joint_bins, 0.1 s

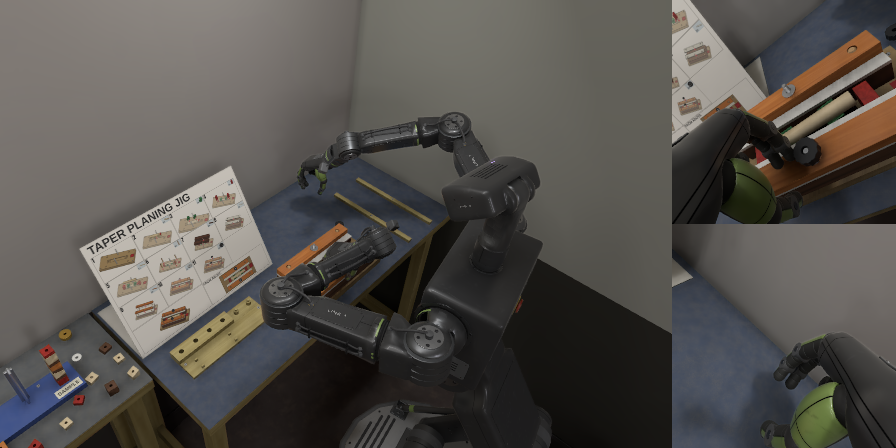R joints 109 45 -119 85 76 -48 50, 620 -267 137, 0 0 -100, 100 -1 0, 41, tips 15 19 124, 24 75 125, 6 74 126, -10 40 66, -21 39 59. L joints 84 10 -92 121 47 -100 104, 377 -47 103, 1 0 -100, -100 7 -1, 29, tips 13 -25 124, 24 -69 125, 6 -69 125, -10 -40 66, -22 -39 60. Torso joints 435. Base. Camera -56 835 1204, 34 -64 -68, -85 -52 7

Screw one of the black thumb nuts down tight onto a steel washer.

128 128 128 128 128 128 128 109 128 128 128 128 128 128 128 128 128 128 128 128 128 128 128 128 123 128 123 128 128 128 77 128 128 128 128 128 128 128 128 128 128 128 128 128 128 128 128 128 128 128
